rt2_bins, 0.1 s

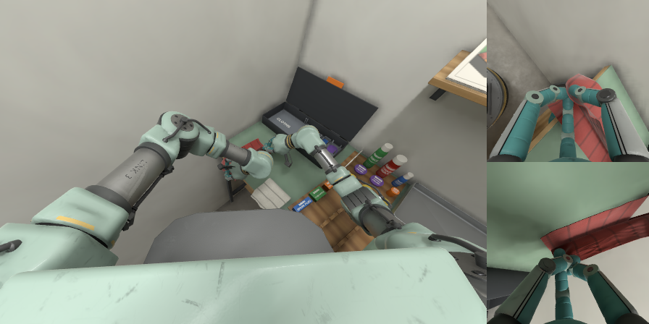R 596 -141 845, 38 52 -76, 4 81 58, 17, tips 0 14 138, -21 6 135, -1 -14 140. L 492 44 837, 39 52 -76, 69 39 62, 0, tips 0 10 144, 3 -4 142, -7 -4 143. Base. Head -3 56. Camera 98 -6 1493, 55 -3 -83, -5 -100 0

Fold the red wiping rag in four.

0 127 128 127 128 128 128 181 128 128 128 128 128 128 128 128 128 128 128 127 129 127 128 219 128 128 128 128 128 128 128 128 128 128 128 128 128 128
